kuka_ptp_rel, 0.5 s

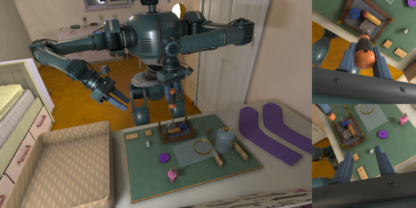R joints 88 80 -93 120 -62 49 -45, 411 -214 231, 22 69 -69, 95 -31 0, 41. L joints 95 14 -93 105 -86 87 111, 372 -12 204, 0 1 -100, 34 -94 0, 30. Torso joints 405. Base. Camera 993 -201 590, -82 15 -55, 23 97 -7

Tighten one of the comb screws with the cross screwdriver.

L: PTP_REL {A1 -0.08, A2 -0.34, A3 0.04, A4 -0.44, A5 0.02, A6 -0.01, A7 0.23}
L: GRIP(0.0)
